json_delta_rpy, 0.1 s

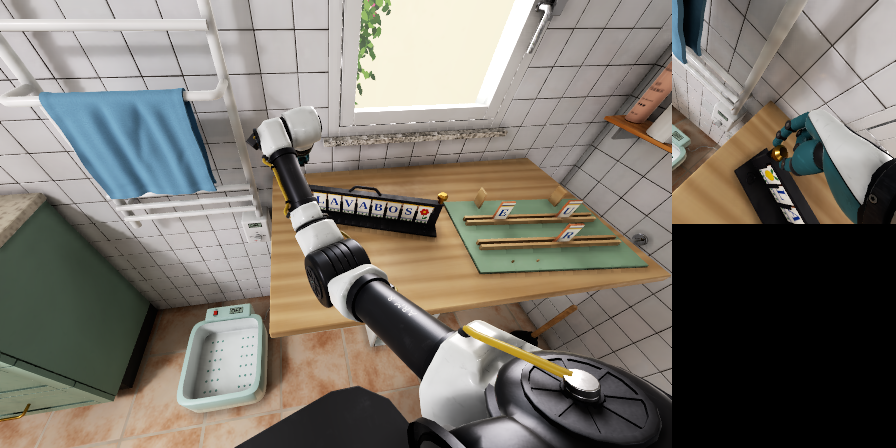R 694 -219 125, 0 0 -100, 99 -13 0, 3, tips 2 34 125, 28 59 125, 7 45 69, -10 42 61, -22 41 56. Base. Camera 90 -40 570, 62 -33 -72, -45 -89 2

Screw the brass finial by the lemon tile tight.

{"arm": {"grip": 0.00, "thumb": {"thumb_x": 1.5, "thumb_y": -0.2, "thumb_z": -0.7}, "index": {"index_x": -1.1, "index_y": 0.2, "index_z": 0.1}}}
